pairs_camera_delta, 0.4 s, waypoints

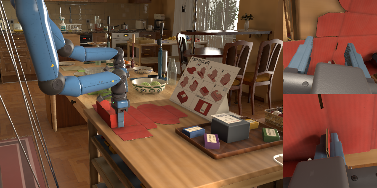R -99 139 1413, 1 96 28, 40 25 -88, 7. L -101 -16 1719, 17 97 -15, 37 -20 -91, 59. Base. Camera 1310, 1 -96 -27

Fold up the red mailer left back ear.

R: position x=+0 y=+11 z=+2 rotation rx=+4.8 ry=-0.3 rz=+1.5 grip=-6 | L: position x=+1 y=+1 z=+0 rotation rx=+0.0 ry=-0.1 rz=+0.1 | base forward=+0 left=+0 turn_left=+0.0
